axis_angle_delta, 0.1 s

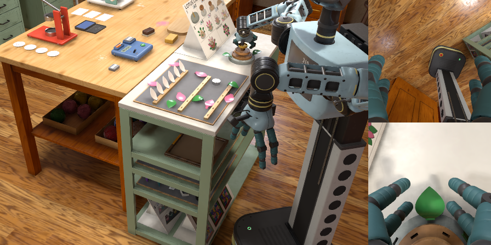R -22 -787 912, -36 -58 -73, -84 54 0, 48, tips 19 -32 131, 19 32 131, -19 32 131, -19 -32 131. L 430 348 1190, 0 0 -100, 24 -97 0, 112, tips 19 66 131, 19 -66 131, -19 -66 131, -19 66 131. Base. Camera 855 1163 1918, -22 -78 -59, -97 25 3

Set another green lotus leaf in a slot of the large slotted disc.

right position: 1.0 0.9 4.3; rotation: 0.72 0.45 0.52 1.9; gripper: 4.9; thumb: 0.0 0.0 0.0; index: 0.0 0.0 0.0; middle: 0.0 0.1 0.0; ring: 0.0 0.0 0.0
left position: 0.0 0.0 0.0
base: 0.0 0.0 0.0
